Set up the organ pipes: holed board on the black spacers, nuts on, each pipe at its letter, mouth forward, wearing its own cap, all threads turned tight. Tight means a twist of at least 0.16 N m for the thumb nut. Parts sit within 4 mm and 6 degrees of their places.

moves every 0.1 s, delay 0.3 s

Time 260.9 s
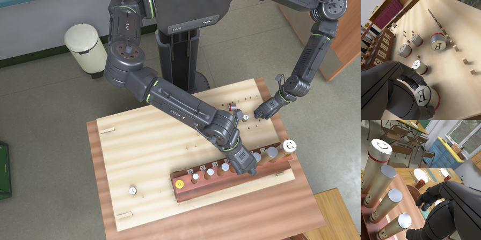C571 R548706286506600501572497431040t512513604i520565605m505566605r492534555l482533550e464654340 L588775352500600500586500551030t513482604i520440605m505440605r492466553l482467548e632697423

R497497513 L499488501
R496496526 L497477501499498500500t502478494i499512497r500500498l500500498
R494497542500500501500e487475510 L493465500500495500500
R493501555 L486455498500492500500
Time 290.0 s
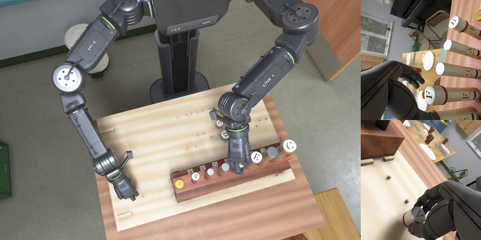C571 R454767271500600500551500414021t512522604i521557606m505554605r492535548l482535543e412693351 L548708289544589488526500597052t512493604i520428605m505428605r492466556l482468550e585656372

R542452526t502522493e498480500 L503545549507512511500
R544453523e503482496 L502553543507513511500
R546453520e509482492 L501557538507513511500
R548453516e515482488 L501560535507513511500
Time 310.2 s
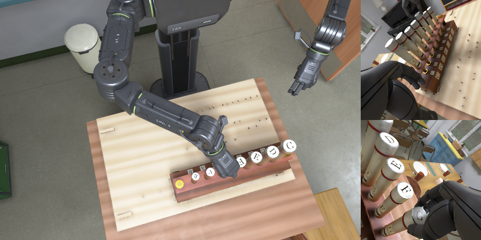C571 R537714283501600499572499431022t513520604i519556605m503553605r491536547l482535542e454669336 L600713355500600500537500593048t513491604i520431605m506431605r491466555l482468550e636674445

R498514500
hold
R498508501
hold
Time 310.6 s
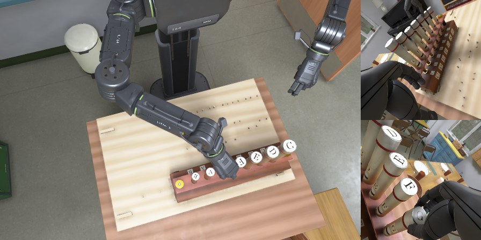C571 R537718283501600499572499431022t513520604i519556605m503553605r491536547l482535542e454670336 L600713354500600500537500593048t513491604i520431605m506431605r491466555l482468550e636674445

Rt503535485
hold
hold
R497502500t501519495i499489497m501493497
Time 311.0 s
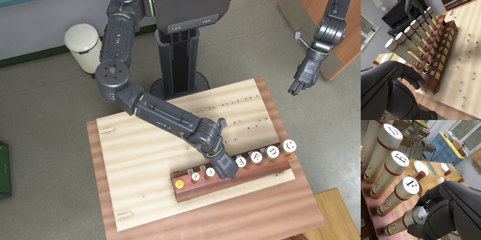C571 R537719283501600499572499431022t513520604i519556605m503553605r491536547l482535542e454671336 L600713355500600500537500593048t513491604i520431605m506431605r491466555l482468550e636674445

R497499500t501500500i499500500m500501500
Rt500499500i500501500
R498499500t500499500i499501500m500502500
Rt500499500i500502500m500502500
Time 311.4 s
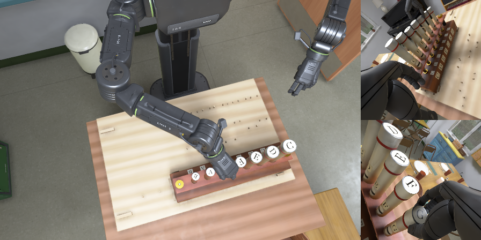C571 R537719283501600499572499431022t513520604i520556605m503553605r491536547l482535542e454671336 L600713354500600500537500593048t513491604i520431605m506431605r491466555l482468550e636674445

Rt500498500i500502500m500503500
Rt500493499i500508499m500510500r500498502l500499503
Rt500495500i500506500m501509501r501498503
Rt500498500i500504500m502507500r500499506l501498505
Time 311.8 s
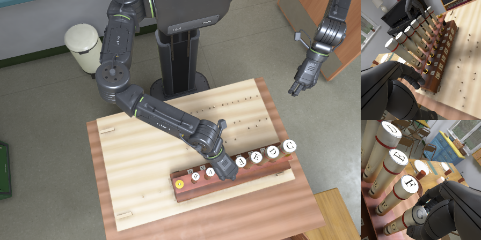C571 R537719282500600500572500431027t513517605i519559606m503555605r491536547l482535542e454671336 L600713354500600500537500593048t513491604i520431605m506431605r491466555l482468550e636675445

Rr500499504l500500503
Rm501501500r500500503l500500502
R498499501r500500502l500500501
R498499501l500500501
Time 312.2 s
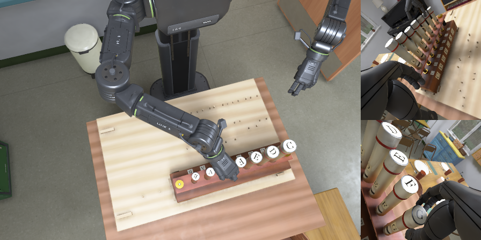C571 R537719283500600500572500431039t513512604i520565605m504563605r492534550l481534545e454671336 L600713354500600500537500593048t513491604i520431605m506431605r491466555l482468550e636675445

Rr500500502
Rl500500501
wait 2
R498491501
R497482502l501499501
R490474507500499500500
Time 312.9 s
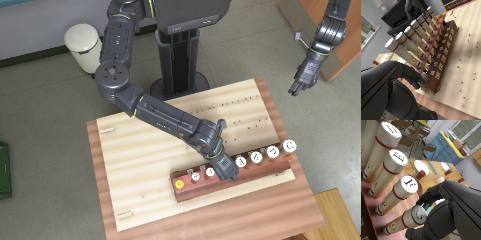C571 R537719282500600500572500431039t513513604i520565606m505565605r492534555l481534549e454671336 L600713354500600500537500593048t513491604i520431605m506431605r491466555l482468550e636675445

R480472513500498500500
R466477522500497500500e462486508
R454485530500496500500
R446493535501496500500
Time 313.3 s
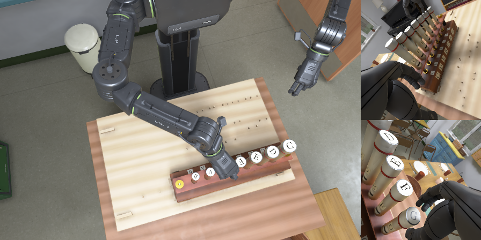C571 R535713283500600500573499431039t513513604i520565606m505565605r492534555l482533550e453669336 L600713354500600500537500593048t513491604i520431605m506431605r491466555l482468550e636675445

R444498536501496500500
R444501537501496500500
R444502537501495500500
R444504537501495500500e446507531
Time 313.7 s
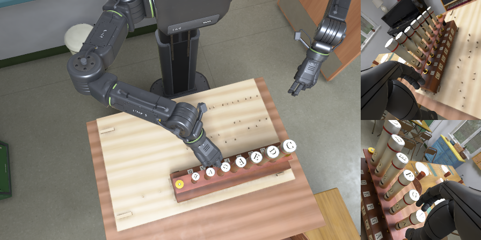C571 R521708293501600499575499434039t513513604i520565606m505565605r492534556l482533550e437665340 L600713354500600500537500593048t513491604i520431605m506431605r491466555l482468550e636674445

R444505537501495501500
R444506538501496501500
R444506538501496501500
R445507537501495500500
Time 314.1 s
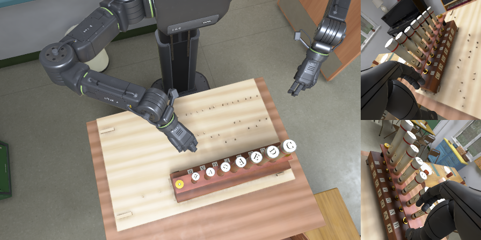C571 R504709303501600499578499438039t513513604i520565606m505565605r492534556l482533550e417667348 L600713354500600500537500593048t513491604i520431605m506431605r491466555l482468550e636674445

R448507535501495500500
R458506529
R469505522501497501500
R482503513
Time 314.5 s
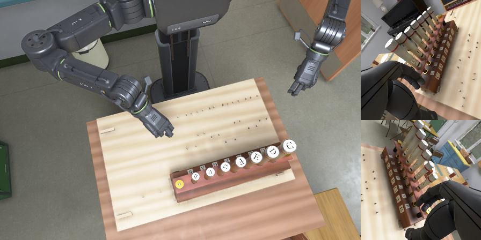C571 R484711316501600499582499442039t513513604i520565606m505565605r492534556l482533550e400672362 L600713354500600500537500593048t513491604i520431605m506431605r491466555l482468550e636674445

hold
R497500502
hold
hold
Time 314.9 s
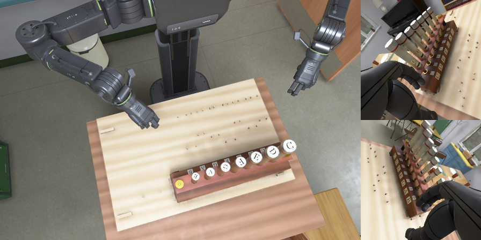C571 R473713323500600500583499445039t513513604i520565606m505565605r492534556l482533550e391676374 L599713354500600500537500593048t513491604i520431605m506431605r491466555l482468550e636674445

hold
hold
hold
R500499502
hold
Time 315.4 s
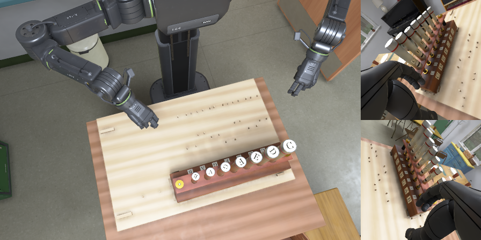C571 R473713323500600500583500445039t513513604i520565606m505565605r492534556l482533550e391676375 L600713354500600500537500593048t513491604i520431605m506431605r491466555l482468550e636674445

hold
hold
R500500501
hold
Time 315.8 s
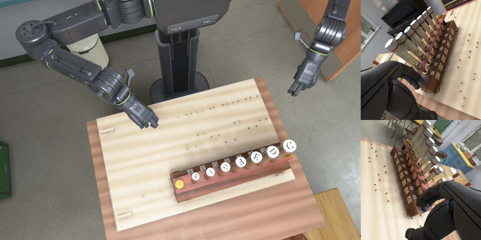C571 R473713323500600500583500445039t513513604i520565606m505565605r492534556l482533550e391676375 L600713354500600500537500593048t513491604i520431605m506431605r491466555l482468550e636674445

hold
hold
hold
hold
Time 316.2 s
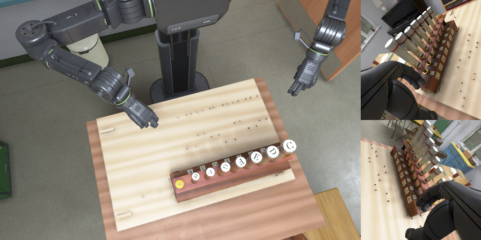C571 R473713323500600500583500445039t513513604i520565606m505565605r492534556l482533550e391676375 L600713354500600500537500593048t513491604i520431605m506431605r491466555l482468550e636674445

done
